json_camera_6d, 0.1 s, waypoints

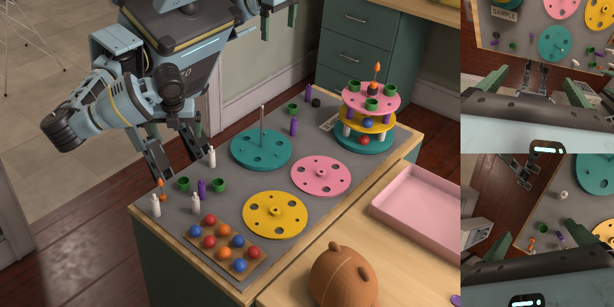R -150 -58 1355, 1 59 81, 100 -2 0, 110. L 141 -364 1396, 1 77 64, -69 47 -55, 110. Base. Camera 1022, -1 -76 -65
{"right": {"position": [-0.150, -0.058, 1.355], "rotation": [-0.010, -0.810, 0.587, 1.000, -0.016, -0.005], "gripper": 0.110}, "left": {"position": [0.141, -0.364, 1.396], "rotation": [0.722, 0.438, -0.535, -0.691, 0.471, -0.548], "gripper": 0.110}, "base": [0.000, 0.000, 0.000]}

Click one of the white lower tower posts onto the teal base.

{"right": {"position": [-0.154, -0.054, 1.346], "rotation": [-0.011, -0.813, 0.582, 1.000, -0.022, -0.012], "gripper": 0.070}, "left": {"position": [0.141, -0.364, 1.396], "rotation": [0.723, 0.441, -0.532, -0.691, 0.473, -0.547], "gripper": 0.110}, "base": [0.000, 0.000, 0.001]}
